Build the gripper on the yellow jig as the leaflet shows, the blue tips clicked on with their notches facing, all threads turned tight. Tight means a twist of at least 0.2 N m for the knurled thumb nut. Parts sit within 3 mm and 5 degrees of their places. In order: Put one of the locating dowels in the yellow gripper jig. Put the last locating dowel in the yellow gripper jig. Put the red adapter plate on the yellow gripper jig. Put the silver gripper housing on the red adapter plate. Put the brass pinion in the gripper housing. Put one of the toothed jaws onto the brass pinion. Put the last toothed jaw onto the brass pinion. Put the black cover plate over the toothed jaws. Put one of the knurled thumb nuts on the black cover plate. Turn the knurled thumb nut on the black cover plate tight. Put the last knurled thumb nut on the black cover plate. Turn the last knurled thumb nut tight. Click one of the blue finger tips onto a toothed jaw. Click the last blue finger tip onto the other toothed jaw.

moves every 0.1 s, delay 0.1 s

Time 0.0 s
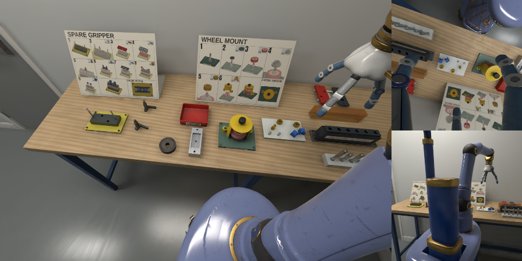C556 R598587334500600500406500533142t500418647i571541647m429541647e557531264 E519557

hold
B500502500
B499507500
B497513500
B495519500
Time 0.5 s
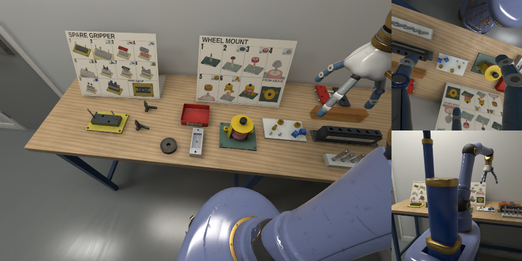C556 R598587334500600500406500533142t500418647i571541647m429541647e557531264 E519557

B494526500
B494532500
B493536501
B491540501
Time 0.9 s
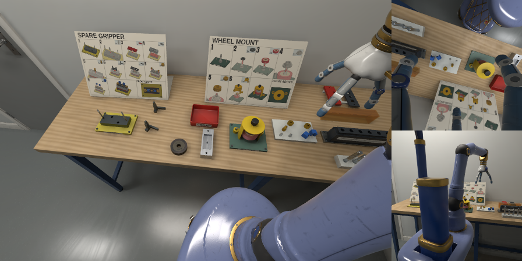C556 R598587334500600500406500533142t500418647i571541647m429541647e559531264 E519557

B490543500
B490547500
B490548501
B490548501
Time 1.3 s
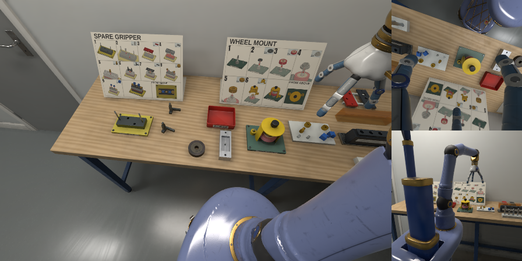C556 R598587334500600500406500533142t500418647i571541647m429541647e560531264 E519557

B490547500
B490546500
B491542501
B492539500
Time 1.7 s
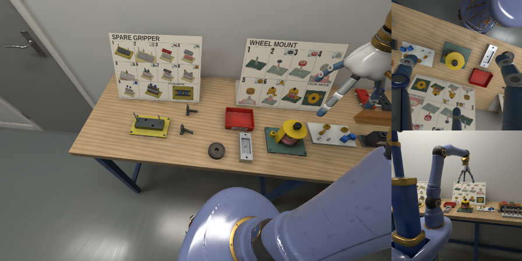C556 R598587334500600500406500533142t500418647i571541647m429541647e560531264 E519557

B493535500
B494530500
B495525500
B496518500
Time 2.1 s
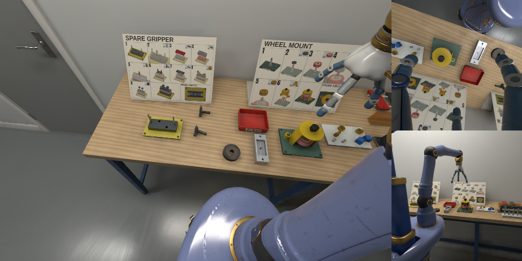C556 R598587334500600500406500533142t500418647i571541647m429541647e559531264 E519557

B497512501
hold
hold
hold
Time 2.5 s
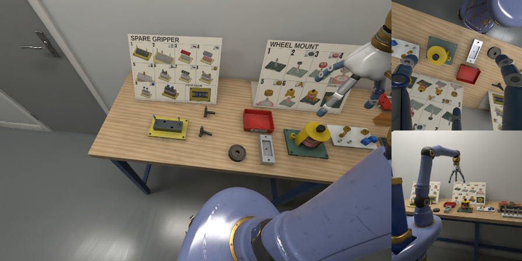C556 R598587334500600500406500533142t500418647i571541647m429541647e557531264 E519557

hold
hold
hold
R506496501500504500500t500502500i498499500m502499500
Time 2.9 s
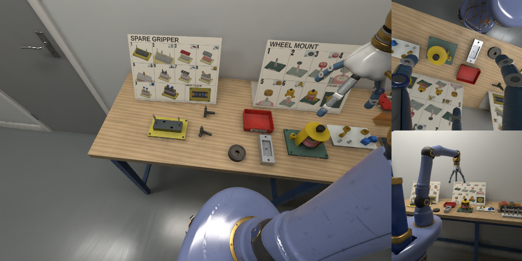C556 R598587334500600500406500533142t500418647i571541647m429541647e557531264 E519557

R513495502500509500500t500508500i493496500m507496500
R525506503500517500500t500512500i490494500m510494500
R534520504500523500500t500511500i491495500m509495500
R539531504500526500500t500508500i491495500m509495500
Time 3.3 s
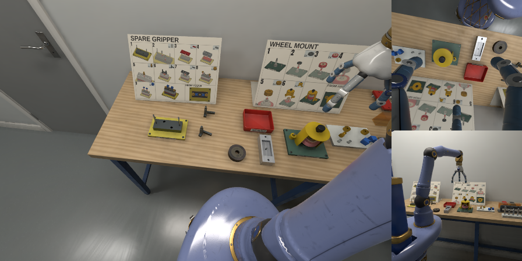C556 R606588335500600500414500550127t500428647i562536647m438536647e560532267 E519557

R540536505500527500500t500506500i491495500m509495500
R540538504500527499500t500505500i491495500m509495500
R539540504500527499500t500505500i491495500m509495500
R538542504500526499500t500507500i491495500m509495500
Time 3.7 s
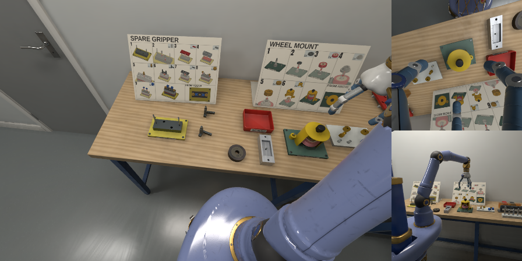C556 R623604337499600500440500580106t500436647i552530647m448530647e568537276 E519557

R537542505500525499500t500508500i491494500m509494500
R536543505500525499500t500508500i491494500m509494500
R535544504501525499500t500508500i490494500m510494500
R534545503501523499500t500508500i490494500m510494500
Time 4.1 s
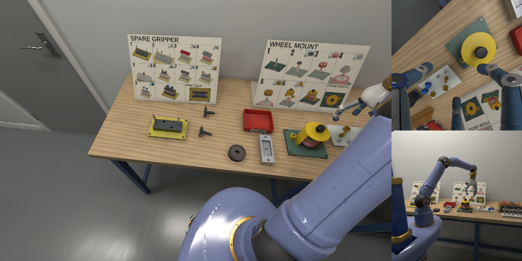C556 R639622339499600499475500597083t500446647i541523647m459523647e579545285 E519557

R533545504500522499500t500508500i489494500m511494500
R530544504500520498500t500510500i489494500m511494500
R525542504501518498500t500512499i488494499m512494499
R517533502501512499500t500512499i488494499m512494499
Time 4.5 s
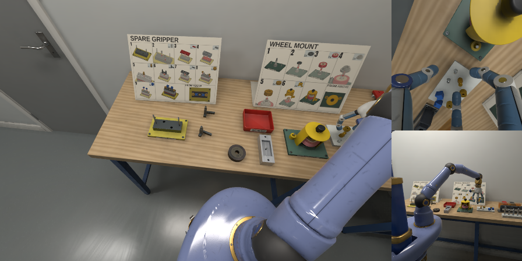C556 R653642341499600499507501600057t500457647i528516647m471516647e589557293 E519557

R510524501501506499500t500513500i490494500m510494500
R504513500t500512500i496497500m504497500
R500504500500501500500t500512500i496497500m504498500
Rt500501499i497498499m503498499
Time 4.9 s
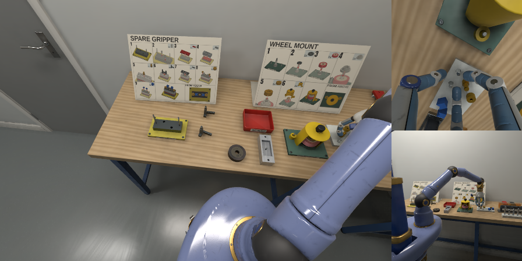C556 R657651342500600500515500599031t500473647i519511647m481511647e594563296 E519557

Rt500503498i492495497m508495497
Rt500504500i499500500m501499500
Rt500503501i501501501
Rt500502501
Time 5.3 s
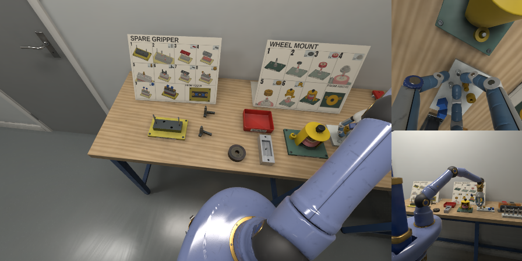C556 R656650342500600500516500599020t500478646i514508646m486508646e594564296 E519557

R501504501501500499500i499500500m501500500
R501511502t500504498i494496497m506497497
R501515502t500502500i501500500m499501500
R501514502501500500500
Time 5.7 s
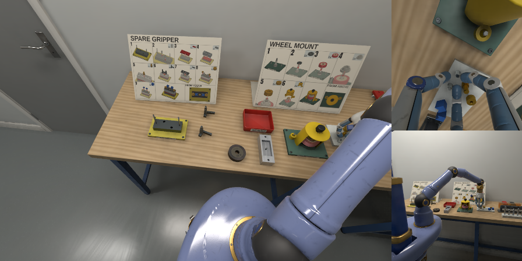C556 R657654342500600500516500599017t500480645i513507645m487507645e594564297 E519557

R500512501t500500501
R500511500m498501501
R500507500
R500502500
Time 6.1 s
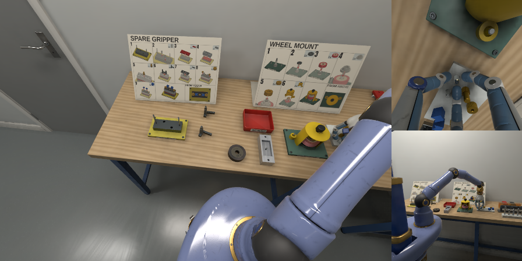C556 R657659343500600501516499599022t500481646i516509646m484509646e595566297 E519557

hold
hold
Rt500503500i497498500m503498500
Rt500505500i496498500m504497500
Ri496498500m504497500
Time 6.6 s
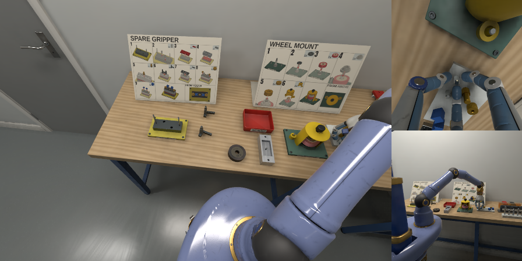C556 R657659343500600501516499599019t500482646i515509647m485509647e595567297 E519557

Rt500505500i496498500m504497500
Rt500504500i496498500m505498500
Rt500504500i496498500m505498500
Rt500505500i496497500m505498500
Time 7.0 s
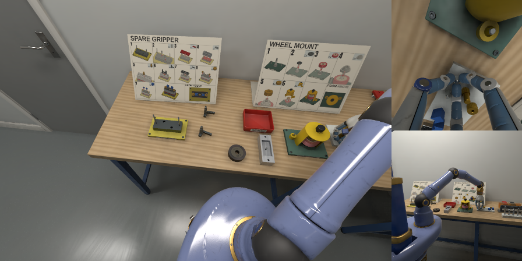C556 R657659343500600501516499599008t500488647i511506647m489506647e595567297 E519557

Rt500502499i497498498m503498498
Rt500504497i493496495m507496495
Rt500506496i491495494m509495494
Rm508495495
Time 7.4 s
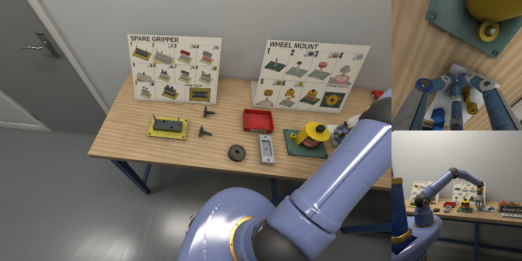C556 R657659343500600501516499599006t500489646i510505646m491505646e595566297 E519557

Ri492496496
hold
hold
R500490500
